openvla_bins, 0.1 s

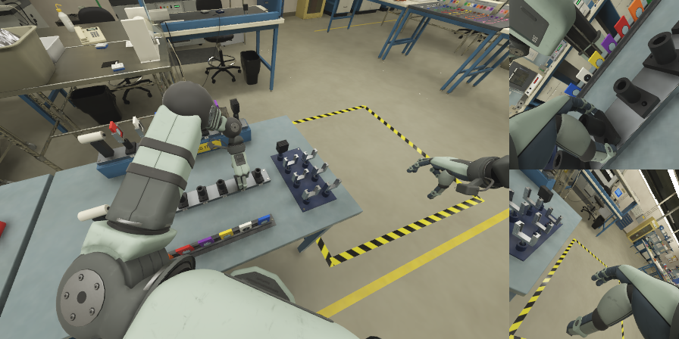R 471 35 477, 0 60 80, -2 -80 60, 73, tips 12 -3 104, 20 82 105, 5 82 105, -9 34 56. L -58 40 662, 0 61 80, -35 -75 57, 54, tips 13 -6 104, 20 -72 106, 6 -72 105, -8 -36 46. Base. Head 20 54. Camera 597, 0 -59 -81

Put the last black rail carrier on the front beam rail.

128 128 128 128 128 128 231 128 128 128 128 128 128 128 128 128 128 128 128 128 128 129 128 128 128 124 128 128 128 128 128 128 128 128 128 128 128 128 128 128 128 128 128
